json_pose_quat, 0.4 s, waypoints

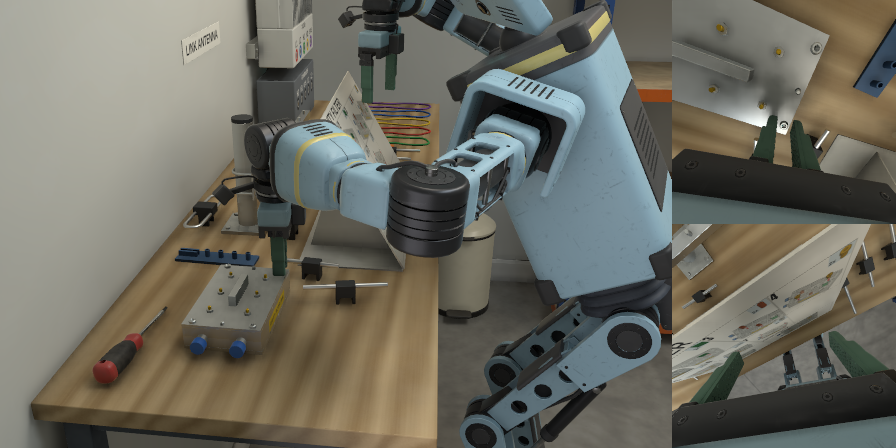R 379 52 1134, 0 0 -100, 0 -100 0, 110. L 381 468 934, 0 0 -100, 40 -92 0, 18. Base. Camera -149 1353 1468, 40 -82 -41, -90 -43 -1
{"right": {"position": [0.379, 0.052, 1.134], "rotation": [0.000, 1.000, 0.000, 0.000], "gripper": 0.110}, "left": {"position": [0.381, 0.468, 0.934], "rotation": [0.002, 0.979, 0.205, -0.002], "gripper": 0.018}, "base": [0.000, 0.000, 0.000]}

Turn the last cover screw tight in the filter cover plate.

{"left": {"position": [0.380, 0.469, 0.960]}}
